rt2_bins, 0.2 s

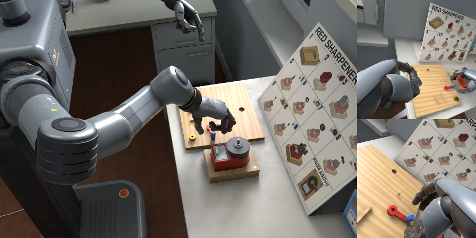R 515 -176 938, -1 1 -100, 100 1 -1, 47, tips 16 15 124, 26 79 125, 6 78 125, -13 41 66. L 472 113 1066, -27 -77 -58, -94 7 35, 0, tips 35 -77 94, 29 -110 121, 6 -40 65, -13 -37 60. Base. Camera 389 -865 1690, 3 70 -71, 99 -12 -7

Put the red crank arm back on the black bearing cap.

0 127 128 120 128 128 128 172 128 133 128 127 124 128 128 127 128 128 128 128 128 128 128 128 128 128 255 128 128 128 128 128 128 128 128 128 128 128 128 128 128 128
